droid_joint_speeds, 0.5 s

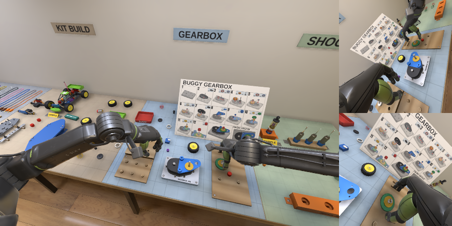R joints 85 39 -111 110 37 -63 90, 498 -136 68, 0 0 -100, 100 0 0, 69, tips 15 5 125, 24 88 126, 6 89 126, -10 40 66, -21 39 59. L joints 41 53 -46 127 -125 71 -159, 421 154 143, 2 0 -100, -79 62 -1, 24, tips 15 -27 125, 24 -66 125, 6 -66 125, -10 -40 66, -22 -39 60. Torso joints 446. Base. Camera 106 18 624, 74 16 -65, 21 -98 0

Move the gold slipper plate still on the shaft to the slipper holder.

[0.12, -0.33, 0.09, 0.22, 0.07, -0.44, 0.31, 0.29, 0.000, 0.000, 0.000, 0.000, 0.000, 0.000, 0.000, 0.000, 0.000, 0.000, 0.000, 0.000, 0.000, 0.000, 0.000, 0.01, 0.00, 0.00, 0.00, 0.00, 0.01, 0.00, 0.75, 0.000, 0.000, 0.000, 0.000, 0.000, 0.000, 0.000, 0.000, 0.000, 0.000, 0.000, 0.000, 0.000, 0.000, 0.000, -0.002, 0.000, 0.000, 0.000]
